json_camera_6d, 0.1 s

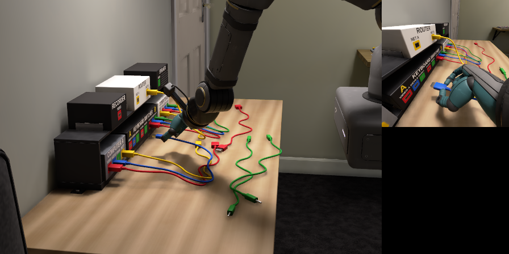R -62 29 1217, -69 65 33, 26 -21 94, 5, tips 15 27 90, 15 52 91, 6 38 53. Base. Camera 1165, -1 -96 -28
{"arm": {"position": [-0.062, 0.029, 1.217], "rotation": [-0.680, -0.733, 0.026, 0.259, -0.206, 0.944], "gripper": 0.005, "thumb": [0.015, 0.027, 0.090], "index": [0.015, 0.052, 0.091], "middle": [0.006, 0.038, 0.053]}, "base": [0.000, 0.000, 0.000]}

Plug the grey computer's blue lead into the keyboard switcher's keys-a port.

{"arm": {"position": [-0.089, 0.037, 1.223], "rotation": [-0.684, -0.729, 0.011, 0.235, -0.206, 0.950], "gripper": 0.000, "thumb": [0.015, 0.036, 0.085], "index": [0.017, 0.043, 0.087], "middle": [0.006, 0.038, 0.053]}, "base": [0.000, 0.000, 0.000]}
